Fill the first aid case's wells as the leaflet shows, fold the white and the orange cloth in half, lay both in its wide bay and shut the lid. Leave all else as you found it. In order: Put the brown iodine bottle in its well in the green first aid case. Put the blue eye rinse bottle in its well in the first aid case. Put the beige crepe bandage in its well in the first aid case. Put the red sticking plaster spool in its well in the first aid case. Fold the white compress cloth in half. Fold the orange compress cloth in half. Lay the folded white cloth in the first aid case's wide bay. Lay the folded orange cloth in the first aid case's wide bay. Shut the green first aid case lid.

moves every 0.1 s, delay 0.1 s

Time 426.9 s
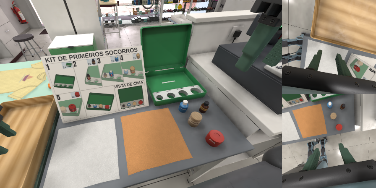C545 R557530300500600500597500525055e621483258 L411582288500600500474500597040e367525225 E485545

R510499505501504502500e506503492
R512500506502504502500e508505492
R514500507502505502500e510506492
R517500507501505503500e511507491
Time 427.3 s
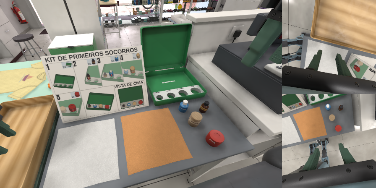C545 R562529302496600502598503519055e624484255 L411581288500600500474500597040e367525225 E485545

R519501508501506504500e512509490
R520502508502506504500e512511490
R521503508502506504500e513512490
R522504509502507505500e513513490
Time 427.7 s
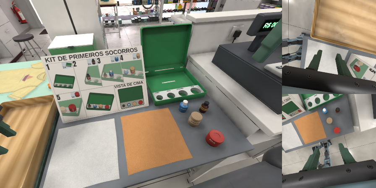C545 R569530306491599505599508511055e629489251 L411582288500600500474500597040e366525225 E485545

R524505509501507505500e514515490
R525507509501507505500e514517491
R525510509501507506500e514519491
R525512509501507506500e514520491
